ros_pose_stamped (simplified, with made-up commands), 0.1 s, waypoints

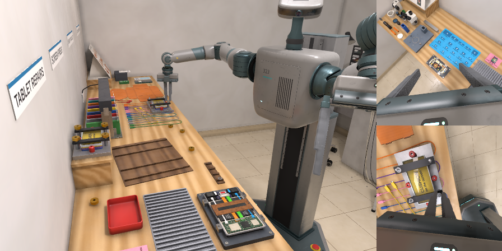R 167 -797 824, 0 0 -100, -76 65 0, 14. L 576 538 1104, 41 25 -88, 52 -85 0, 128. Base. Camera 1042 697 1361, -53 -76 -39, -82 57 1
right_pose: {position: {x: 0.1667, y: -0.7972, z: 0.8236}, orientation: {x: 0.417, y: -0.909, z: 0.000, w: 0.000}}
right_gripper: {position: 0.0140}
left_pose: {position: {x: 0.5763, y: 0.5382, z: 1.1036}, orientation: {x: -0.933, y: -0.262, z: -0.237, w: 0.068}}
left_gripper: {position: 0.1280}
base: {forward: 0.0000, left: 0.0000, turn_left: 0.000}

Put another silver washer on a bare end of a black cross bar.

right_pose: {position: {x: 0.1668, y: -0.7968, z: 0.8207}, orientation: {x: 0.418, y: -0.909, z: -0.001, w: 0.001}}
right_gripper: {position: 0.0080}
left_pose: {position: {x: 0.5762, y: 0.5383, z: 1.1038}, orientation: {x: -0.933, y: -0.262, z: -0.237, w: 0.068}}
base: {forward: -0.0001, left: -0.0003, turn_left: 0.000}
